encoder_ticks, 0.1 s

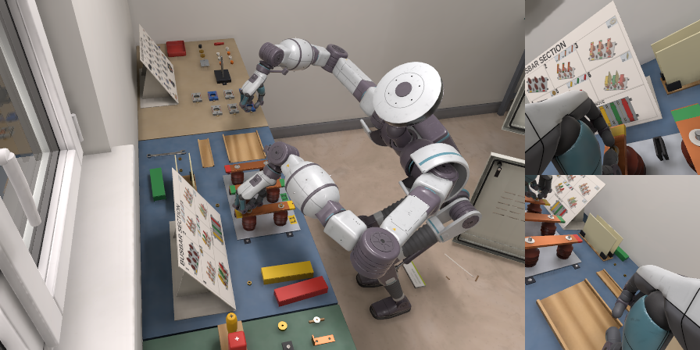R joints 149 83 -88 114 96 -73 9, 658 -417 160, 0 0 -100, 91 41 0, 7, tips 24 39 133, 26 77 135, 9 54 93. L joints 134 43 -83 113 59 -98 86, 779 133 95, 5 2 -100, -94 -35 -5, 0, tips 24 -42 133, 27 -71 136, 9 -54 89. Torso joints 246. Base. Camera 988 1242 1262, -17 -73 -66, -98 21 2
3739,2990,1046,3345,3145,1221,2149,7,24,39,133,26,77,135,9,54,93,3576,2533,1104,3334,2714,933,3022,0,24,-42,133,27,-71,136,9,-54,89,246,0,0,2048

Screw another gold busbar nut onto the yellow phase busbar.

3739,2990,1046,3345,3145,1221,2149,7,24,39,133,26,77,135,9,54,93,3576,2533,1104,3335,2714,934,3022,0,28,-69,118,33,-46,119,9,-54,85,246,0,0,2048
